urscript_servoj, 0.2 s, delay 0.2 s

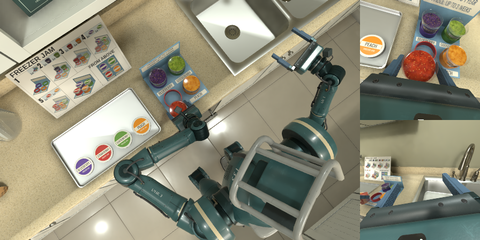R joints -7 27 57 139 -100 70 -25, 377 -396 294, 97 25 -7, 26 -95 16, 110. L joints 83 26 -99 124 -144 91 101, 449 50 91, 68 0 -74, 0 -100 0, 79. Torso joints 447. Base. Camera 258 185 1239, 13 -10 -99, -60 -80 0
servoj([-0.1170, 0.4767, 0.9987, 2.4216, -1.7468, 1.2150, -0.4421]) # right
rq_move(0) # right
servoj([1.4446, 0.4546, -1.7227, 2.1607, -2.5141, 1.5951, 1.7543]) # left
rq_move(71) # left
set_torso([0.447])
set_base([0.000, 0.000, 0.0000])

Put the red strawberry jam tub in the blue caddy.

servoj([-0.1173, 0.4761, 0.9989, 2.4212, -1.7464, 1.2149, -0.4430]) # right
servoj([1.4468, 0.4326, -1.7088, 2.0712, -2.5029, 1.5467, 1.7058]) # left
rq_move(92) # left
